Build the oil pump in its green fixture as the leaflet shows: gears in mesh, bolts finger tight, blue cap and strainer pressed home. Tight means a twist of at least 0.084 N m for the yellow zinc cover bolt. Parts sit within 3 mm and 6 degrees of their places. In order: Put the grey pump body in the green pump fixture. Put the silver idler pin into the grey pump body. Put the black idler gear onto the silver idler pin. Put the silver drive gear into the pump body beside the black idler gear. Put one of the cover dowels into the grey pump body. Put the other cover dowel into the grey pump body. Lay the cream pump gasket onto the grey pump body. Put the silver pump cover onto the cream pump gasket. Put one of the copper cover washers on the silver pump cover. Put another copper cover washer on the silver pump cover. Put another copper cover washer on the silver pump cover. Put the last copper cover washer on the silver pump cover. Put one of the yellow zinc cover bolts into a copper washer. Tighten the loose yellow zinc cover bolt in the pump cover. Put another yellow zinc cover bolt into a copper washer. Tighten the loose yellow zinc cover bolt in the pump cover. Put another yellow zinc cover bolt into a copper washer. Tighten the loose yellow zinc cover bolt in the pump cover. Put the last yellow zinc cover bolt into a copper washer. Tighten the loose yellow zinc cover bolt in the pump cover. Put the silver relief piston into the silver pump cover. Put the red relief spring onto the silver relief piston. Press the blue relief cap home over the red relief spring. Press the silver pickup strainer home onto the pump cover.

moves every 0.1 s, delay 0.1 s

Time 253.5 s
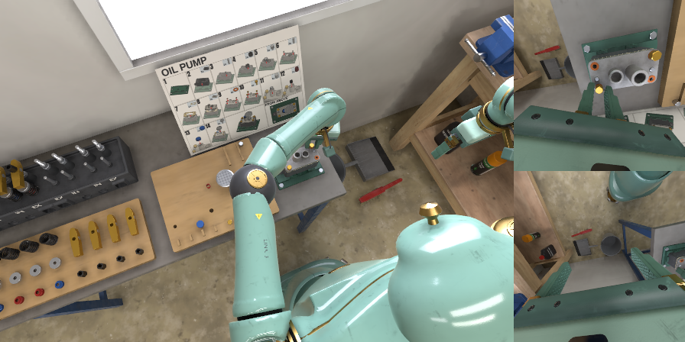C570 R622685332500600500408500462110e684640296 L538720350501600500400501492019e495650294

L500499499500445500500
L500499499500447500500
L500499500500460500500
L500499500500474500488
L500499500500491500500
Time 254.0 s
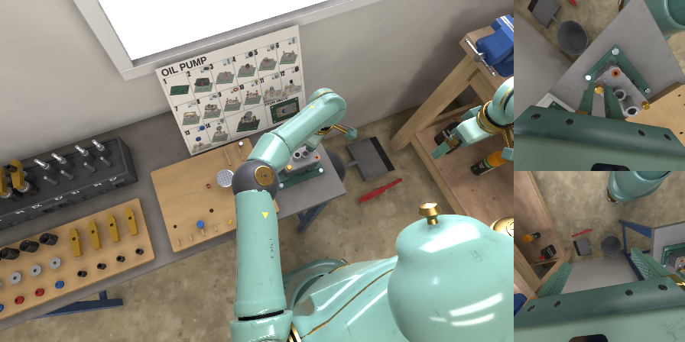C570 R622685332500600500408500462110e684640296 L538720350500600500448500415019e496645295

L500500499500505500500
L500500499500517500500
L500500499500528500500
L500500499500541500500e498505500
L500500500500550500500
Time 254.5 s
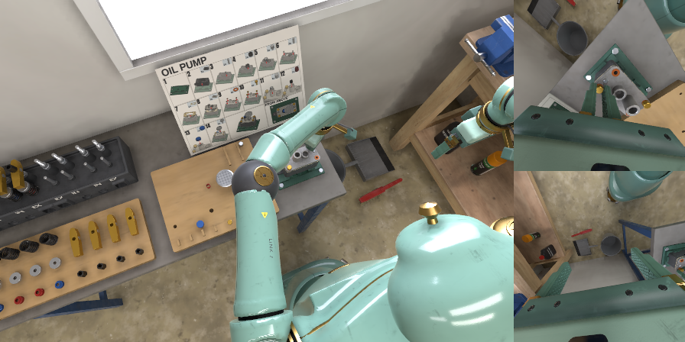C570 R622685332500600500408500462110e684640296 L538720350500600500430500429012e496646294

L500500500500553500500
L500500500500554500500
L500500500500555500500
L500500500499554500500e500507498
L500500500499554500500
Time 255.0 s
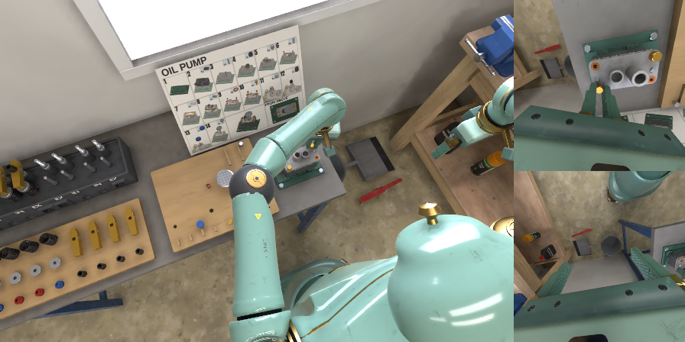C570 R622685332500600500408500462110e684640296 L538720350501600500401501511012e494651294

L500500500500555500500
L500500500500555500500
L500500500500554500500
L500500500500555500500
L500500500500554499500e499505499
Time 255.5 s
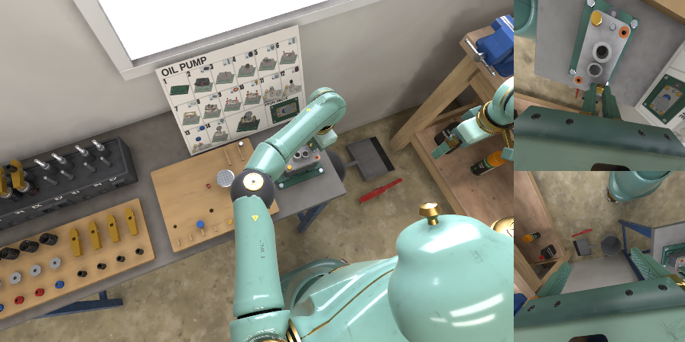C570 R622685332500600500408500462110e684640296 L538721350500600499458501591012e495656293

L500500500500554499500
L500500500500555500500
L500500500501555500500
L500500500501555500500
L500500500500555500500
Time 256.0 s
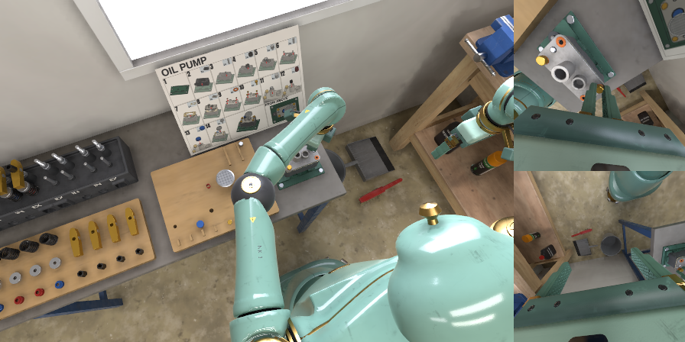C570 R622685332500600500408500462110e684640296 L538721350500600499556501583012e495659293

L500500500500556500500e502504499
L500500500500555500500
L500500500500555500500
L500500500500555500500
L500500500500554500500
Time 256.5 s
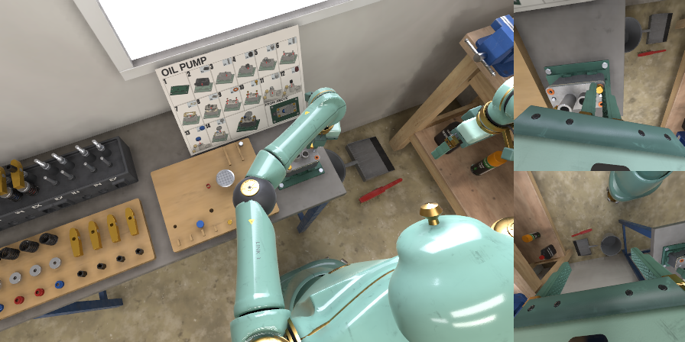C570 R622685332500600500408500462110e684639296 L538721350500600499600500494012e495662292

L500500500500555500500
L500500499500551500500
L500500499500532500500
L500500499500512500500
hold
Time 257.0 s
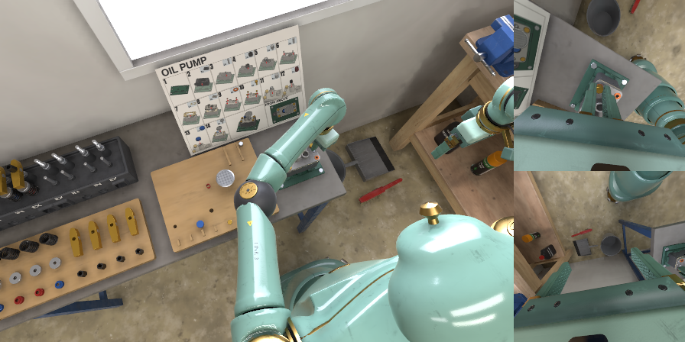C570 R622685332500600500408500462110e684639296 L538721350500600500559500419012e496665291

hold
L500500500500492500514e499496501
L500500500500482500507
L500499500500466500500
L501499499500452499500
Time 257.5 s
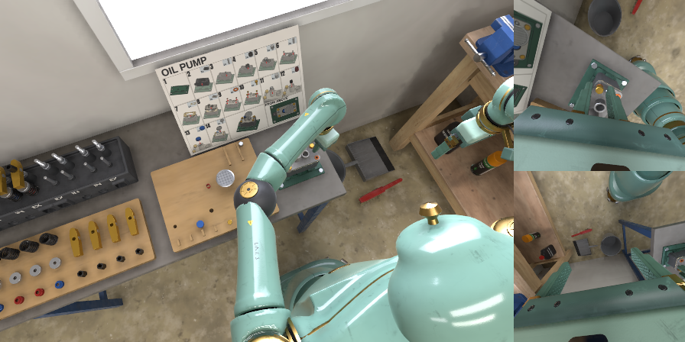C570 R622685332500600500408500462110e684640296 L538721350500600500567500426019e496664292

L500499499500447500500
L499500500500446500500
L500499500500445500500e499492502
L500499500500445500500
L500499500500444500500
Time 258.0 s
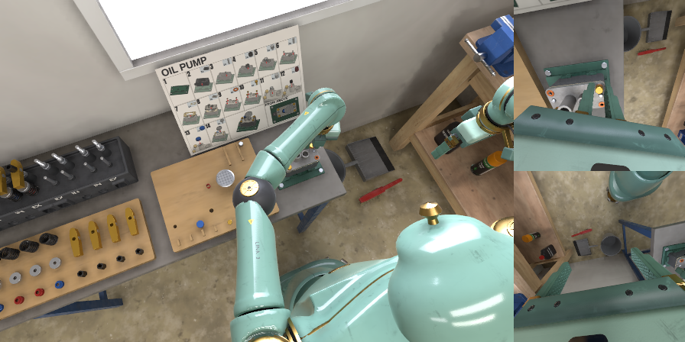C570 R622685332500600500408500462110e684640296 L538721350500600499599500512019e495662292

L500500500500445500500
L500499500500446500500
L500499499500445500500
L499500499500445500500e498491502
L499500500500445500500
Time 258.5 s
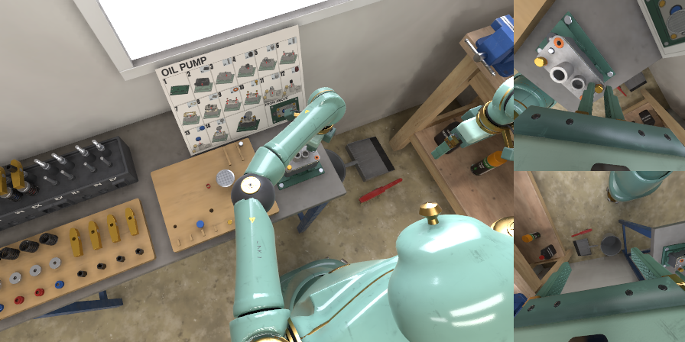C570 R622685332500600500408500462110e684640296 L538721350501600499540500592019e495659293

L500499500500445500500
L501499499500445500500
L500499499500445500500
L500499499500446500500
L499499499500445500500e501489502
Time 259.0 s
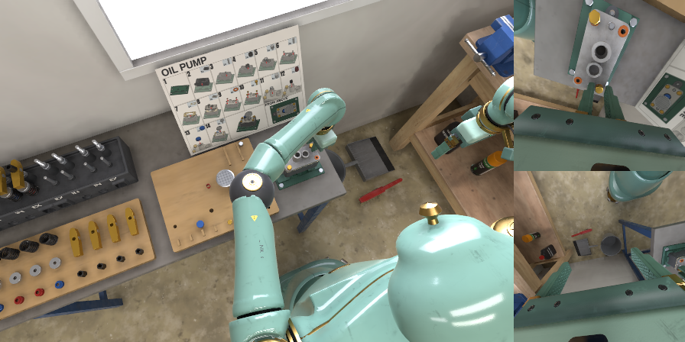C570 R622685332500600500408500462110e684640296 L538721350501600500442501581019e494655294

L500500499500445500500
L500499500500445500500
L500499500500445499500
L500499499500445499500
L500500499500445500500e503489501
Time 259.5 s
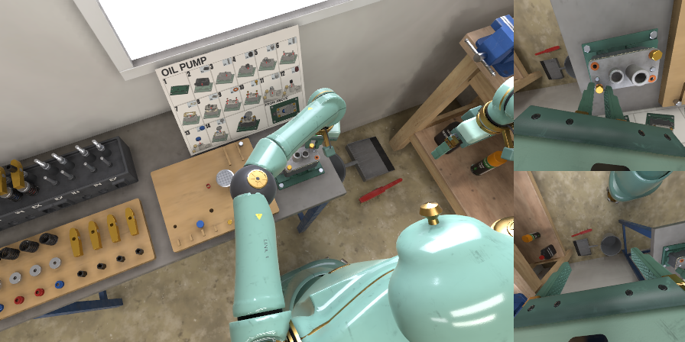C570 R622685332500600500408500462110e684640296 L538721350501600500402501482019e495649294

L500500499500445500500
L500499500500447500500
L500499499500460500500
L500499499500475500488
L500499500500491500500
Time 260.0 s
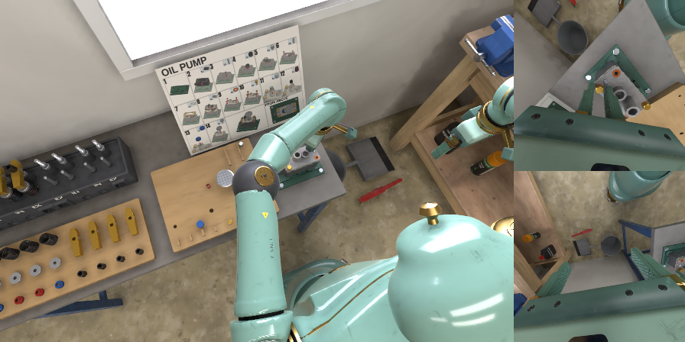C570 R622685332500600500408500462110e684640296 L538721350500600500448500415019e496646294

L499499500500505500500
L499499500500518500500
L499499500500528500500
L499499500500538500500
L499499500500546500500e497505499
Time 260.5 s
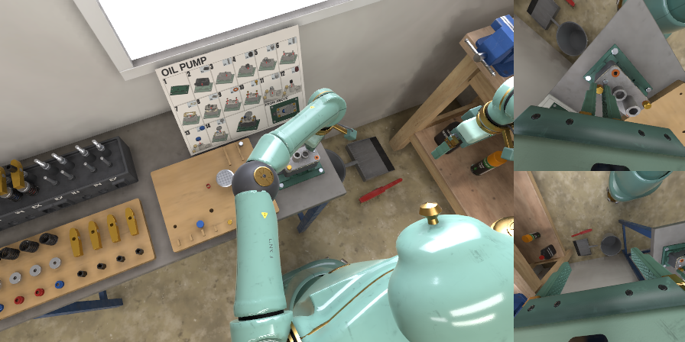C570 R622685332500600500408500462110e684640296 L538721350500600500436500423012e496647294

L500499500500551500500
L500499500500551500500
L500499500500550500500
L500499500500550500500
L500499501500551499500
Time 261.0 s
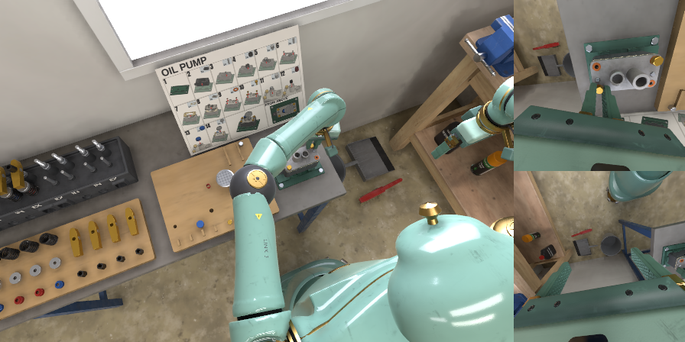C570 R622685332500600500408500462110e684640296 L538721350500600500400500504012e495651294

L500499501500551499500e500505499
L500499501500550500500
L500499501501550500500
L501499501501551500500
L501499500500551500500
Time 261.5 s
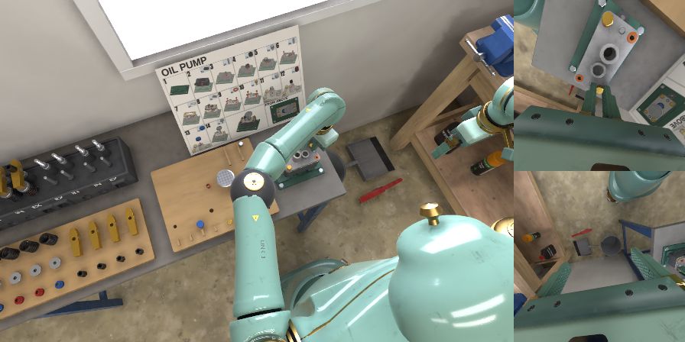C570 R622685332500600500408500462110e684639296 L538721350501600499445501584012e494655293

L501499500500551500500
L501499500500550499500
L501499500500551499500e500504500
L501499500500551500500
L501499500500551500500
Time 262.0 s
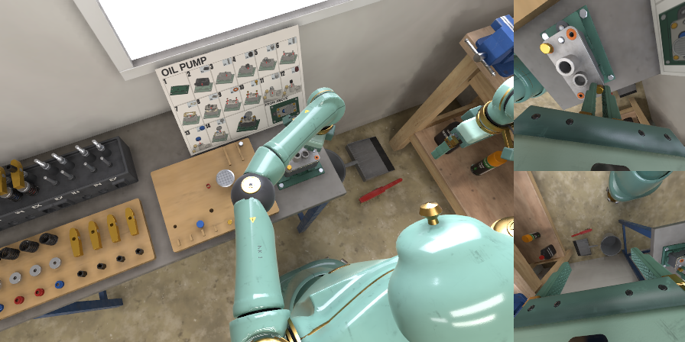C570 R622685332500600500408500462110e684640296 L538721350501600499536501593012e495659293

L501499500500551499500
L501499500500551499500
L501499500500550499500
L501499499501551500500e499503499
L501499499501550500500
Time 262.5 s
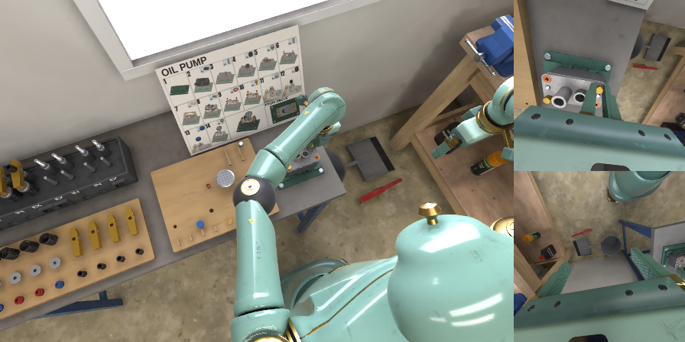C570 R622685332500600500408500462110e684640296 L538721350500600499597500525012e496662292

L501499499500544499500
L501499499499538499500
L501499499500531500500
L501499499500525500500
L500499499500514500500
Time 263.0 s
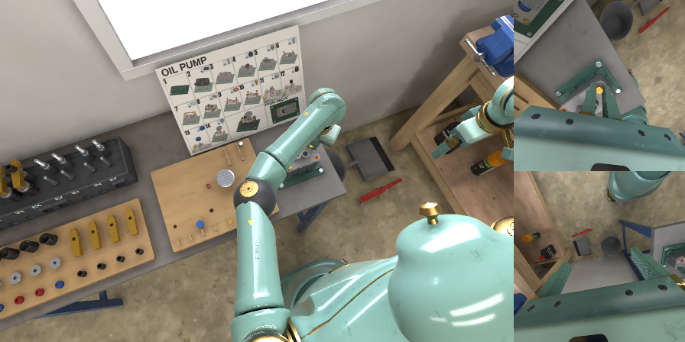C570 R622685332500600500408500462110e684640296 L538721350500600499587500450012e496664292

L500499499500505500500
hold
hold
hold
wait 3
L500498499500505500500
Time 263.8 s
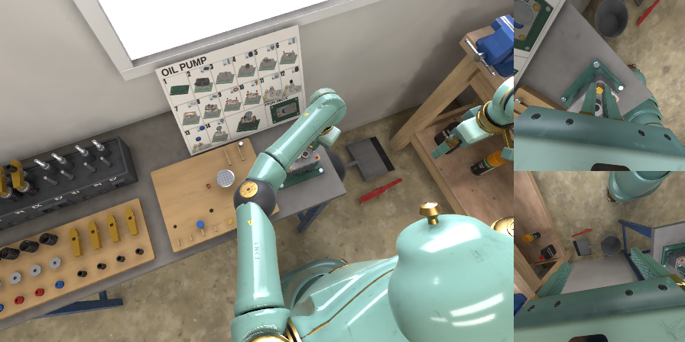C570 R622685332500600500408500462110e684640296 L538721350500600500580500440012e496664292

L500498499500509500500
L500498499500507500500
hold
hold
L500498499500501500500
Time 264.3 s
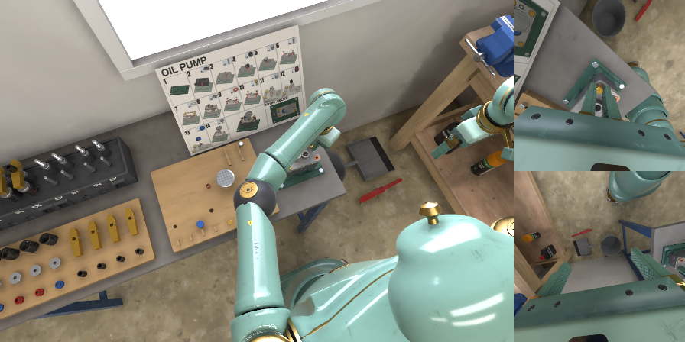C570 R622685332500600500408500462110e684640296 L538721350500600499575499434012e496665292

hold
L500498499500501500515
L500498499500501500507
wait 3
L500500500
hold
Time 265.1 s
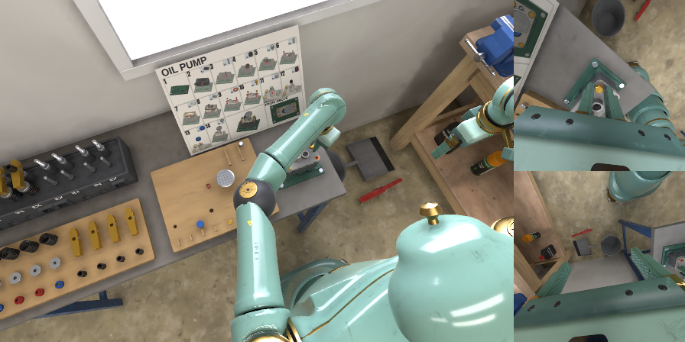C570 R622685332500600500408500462110e684639296 L538721350500600499574499433019e495664292

hold
L500493499
L498486498500498500500
L490479491500489500500
L481476481500479500500e463485498
L471480472500469500500
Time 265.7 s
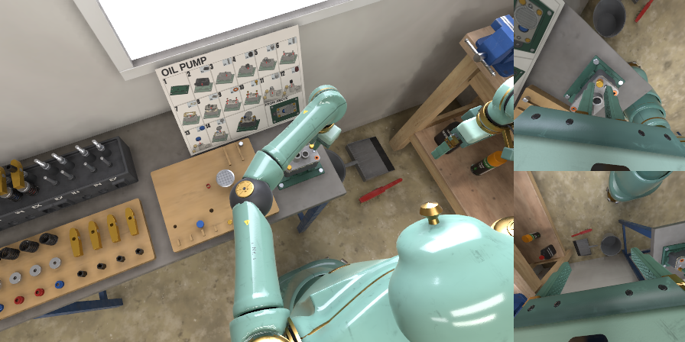C570 R622685332500600500408500462110e684640296 L537716348500600500578499438019e492662292

L466488467499463500505
L463494464499459500500
L463498463499459500500
L463501463499458500500
L463503463498458500500
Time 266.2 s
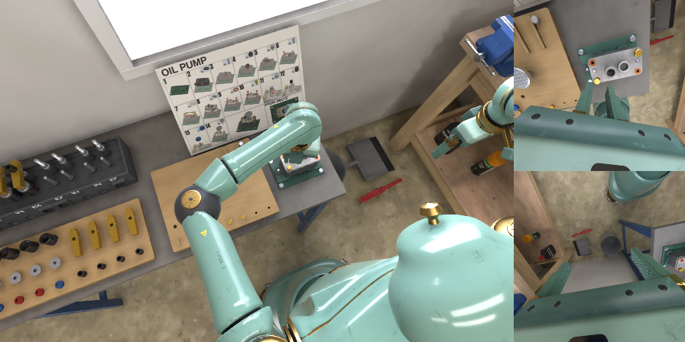C570 R622685332500600500408500462110e685639296 L519709331500600501600500500024e464655284

L463506463498459500500
L464509464499460500503
L465512465499460500500
L465515465499460500495
L466521467499462500500
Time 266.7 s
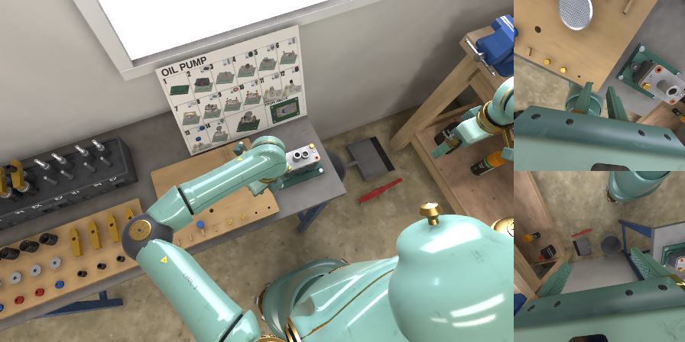C570 R622685332500600500408500462110e685639296 L500713312500600500573500569027e444651268

L470525470499467500500
L477526477500475500500
L485526484500483500500
L492520492499491500500
L497513497499496501500
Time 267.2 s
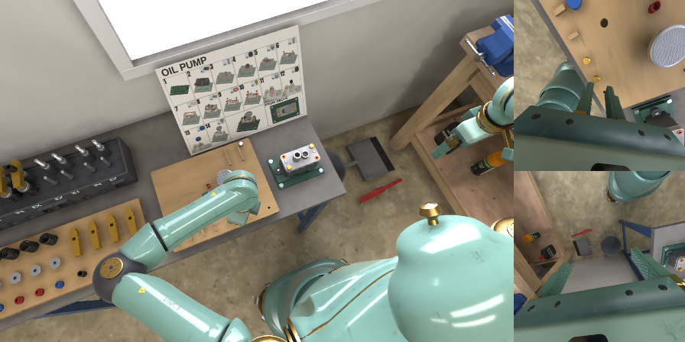C570 R622685332500600500408500462110e684639296 L487726298501600500527500596022e433656252

L499506499
hold
hold
hold
L501505500501500499500
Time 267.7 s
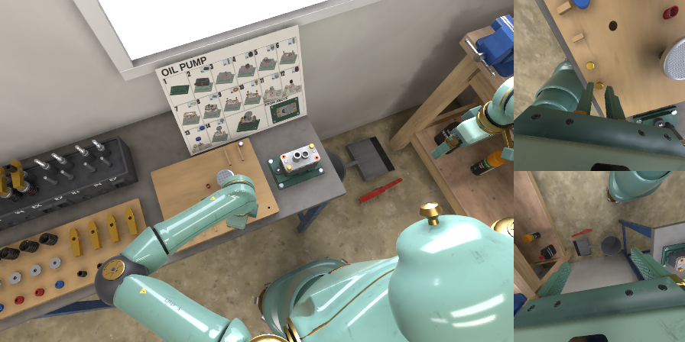C570 R622685332500600500408500462110e684639296 L486730297500600499523501597022e433658251

L502510500
L501511499
L500508499
L500504500
hold
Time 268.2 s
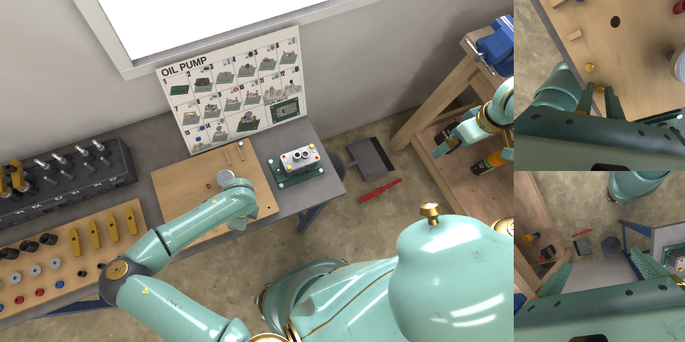C570 R622685332500600500408500462110e684639296 L486734297501600500523500597022e434660251

hold
L500499500500500500485
hold
hold
hold
L500500499
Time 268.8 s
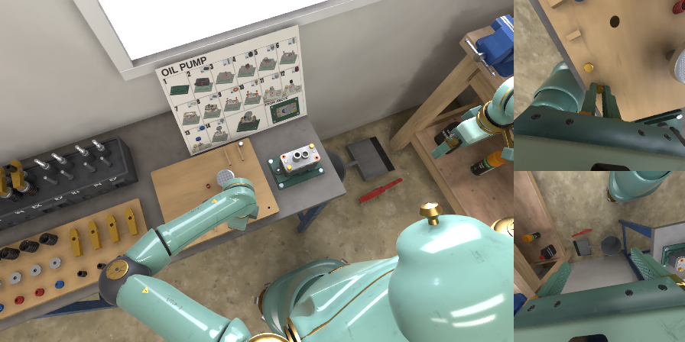C570 R622685332500600500408500462110e684639296 L486734298501600500523500597012e434661251

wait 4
L500500500
hold
hold
L500492500
L500482501
L502468502500498500500
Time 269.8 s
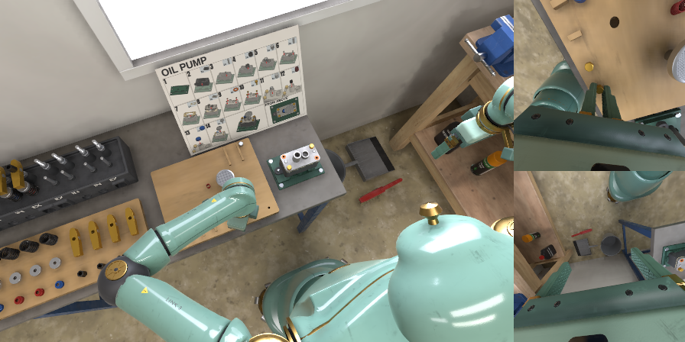C570 R622685332500600500408500462110e684639296 L486732298501600500523500597012e434660251

L506457504500493500500
L517460513500479500500
L530469522499464500500
L536479527499456500500
L538487529500454500500
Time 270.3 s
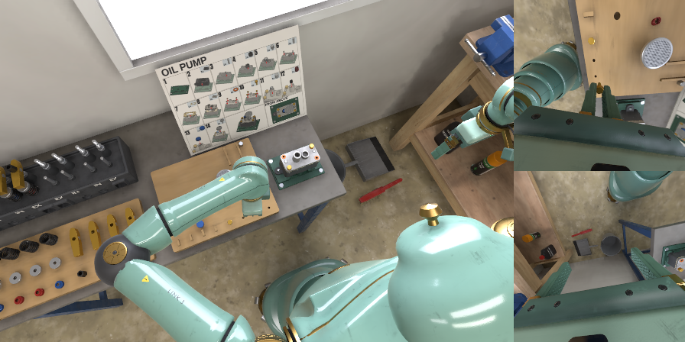C570 R622685332500600500408500462110e684639296 L495714305501600500484500599012e437648259

L538493528501453500500
L537495528501453500500
L537497528501453500500
L538499528501453499500
L538500528501454499500
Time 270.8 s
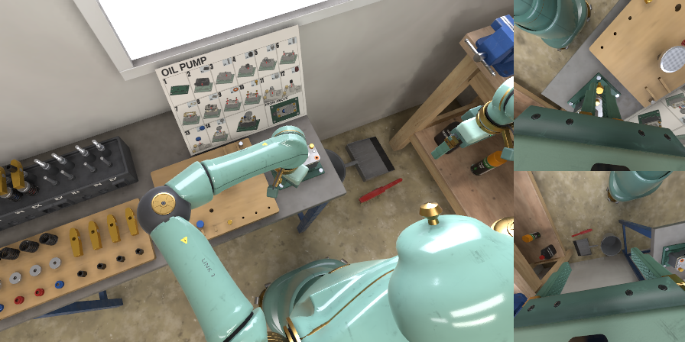C570 R622685332500600500408500462110e684639296 L515711321500600500414500551012e456639279

L539500528501453499500
L537500528501453500500
L537501528501454500500
L533504525501460500500
L527508520501466500500
